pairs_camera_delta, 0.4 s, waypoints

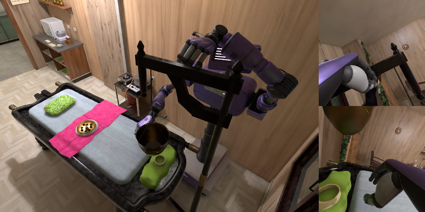R -135 333 1826, -4 96 27, -76 15 -64, 60, tips 26 38 218, 37 125 219, 7 125 219, -21 126 213, -48 129 191. L 106 -198 999, -55 82 15, 36 7 93, 0, tips 26 -72 217, 37 -92 219, 7 -89 218, -22 -92 213, -48 -96 191. Camera 1664, 0 -75 -66

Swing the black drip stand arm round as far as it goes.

R: position x=+0 y=+0 z=+0 thumb thumb_x=+0 thumb_y=+0 thumb_z=+0 index index_x=+0 index_y=+0 index_z=+0 middle middle_x=+0 middle_y=-1 middle_z=+0 | L: position x=-3 y=+1 z=-1 rotation rx=-0.4 ry=-0.4 rz=+0.4 thumb thumb_x=+0 thumb_y=-1 thumb_z=-1 index index_x=+0 index_y=+3 index_z=-1 middle middle_x=+0 middle_y=-1 middle_z=+0
